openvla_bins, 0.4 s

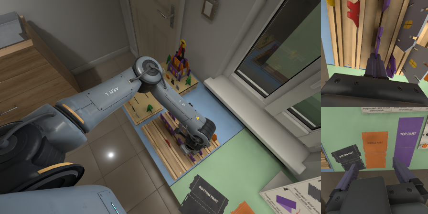R 415 448 426, 0 45 89, 68 66 -33, 94. L 142 229 745, 0 45 89, 83 -49 25, 3. Base. Head 47 63. Camera 837, 0 -46 -89

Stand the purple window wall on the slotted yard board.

128 128 128 128 128 128 255 128 115 103 128 128 128 0 128 128 128 128 128
